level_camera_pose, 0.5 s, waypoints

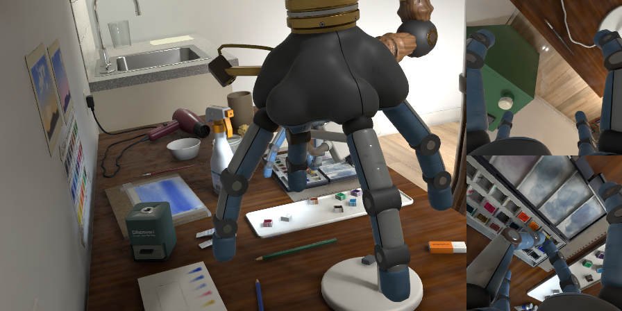R 139 481 1209, 0 100 0, 20 0 -98, 1, tips 0 -12 177, 116 0 177, 0 9 175, -117 0 176. L 69 237 448, 0 100 0, -23 0 97, 195, tips 0 110 179, 110 0 179, 0 -110 179, -110 0 179. Base. Camera 526, -4 34 94, 99 12 0
R535620552500600500520500402001t500500500i500500500m500500500r500500500 L517559362500600500477500597195t500500500i500500500m500500500r500500500 B500500500

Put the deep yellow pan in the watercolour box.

R535621552500600500520500402000t500509494i501500500m500488492r501500501
